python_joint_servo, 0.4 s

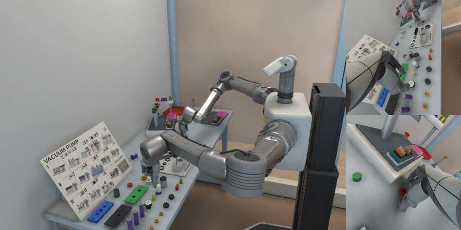R joints 81 65 -103 116 52 -85 135, 637 -344 784, 1 -2 -100, 53 -85 2, 13, tips 16 30 123, 18 72 124, 7 47 80, -11 44 71. L joints 55 97 -51 120 112 -50 -20, 545 377 932, 0 0 -100, -59 81 0, 18, tips 15 -27 134, 17 -75 135, 7 -47 80, -11 -44 71. Torso joints 596. Base. Camera 145 1240 1583, 31 -88 -36, -95 -31 -5
right.servo_j([1.418, 1.137, -1.795, 2.018, 0.916, -1.476, 2.363])
right.gripper.move(0.013)
right.move_thumb(0.016, 0.030, 0.123)
right.move_index(0.018, 0.072, 0.124)
right.move_middle(0.007, 0.047, 0.080)
right.move_ring(-0.011, 0.044, 0.071)
left.servo_j([0.959, 1.698, -0.892, 2.101, 1.961, -0.876, -0.354])
left.gripper.move(0.018)
left.move_thumb(0.015, -0.027, 0.134)
left.move_index(0.017, -0.075, 0.135)
left.move_middle(0.007, -0.047, 0.080)
left.move_ring(-0.011, -0.044, 0.071)
torso.move(0.596)
base.move(0.000, 0.000, 0.000)

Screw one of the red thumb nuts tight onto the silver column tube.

right.gripper.move(0.000)
right.move_thumb(0.016, 0.036, 0.121)
right.move_index(0.019, 0.066, 0.121)
right.move_middle(0.007, 0.047, 0.077)
right.move_ring(-0.011, 0.044, 0.069)
left.move_index(0.017, -0.075, 0.136)
